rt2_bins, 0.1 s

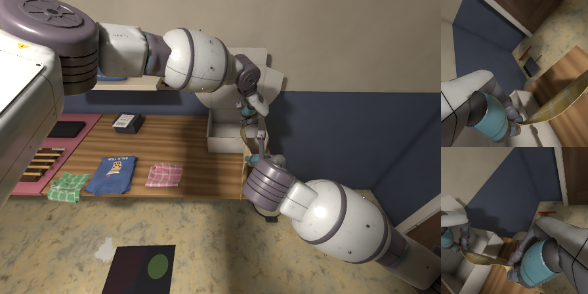R 613 -104 1029, 71 44 -55, 29 -90 -34, 0, tips 21 49 154, 30 64 155, 6 60 155. L 837 -106 1019, 36 33 -87, -13 95 30, 0, tips 18 -48 153, 30 -59 154, 5 -60 154. Base. Head 0 43. Camera 165 0 1503, 73 0 -68, 0 -100 0

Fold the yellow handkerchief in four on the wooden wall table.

0 128 135 126 125 128 128 255 128 128 128 128 128 128 128 128 128 128 135 126 125 128 128 255 128 128 128 128 128 128 128 128 128 128 128 128 128 128
